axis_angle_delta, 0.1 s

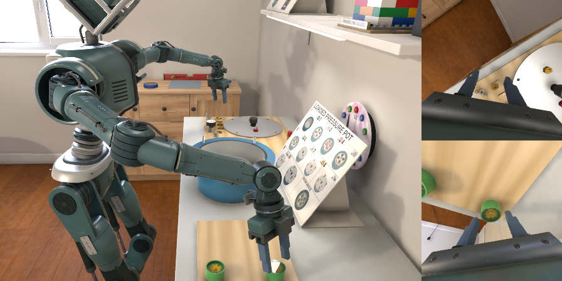R 619 -428 58, 19 -18 -96, 66 75 -1, 58. L 377 726 105, 11 18 -98, 82 -57 -1, 56. Base. Camera 534 -1089 635, -10 91 -39, 99 12 1

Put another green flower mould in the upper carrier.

right position: 0.0 0.0 -1.8; rotation: -0.04 -0.07 -1.00 0.3
left position: 0.0 0.0 0.0
base: 0.0 0.0 0.0
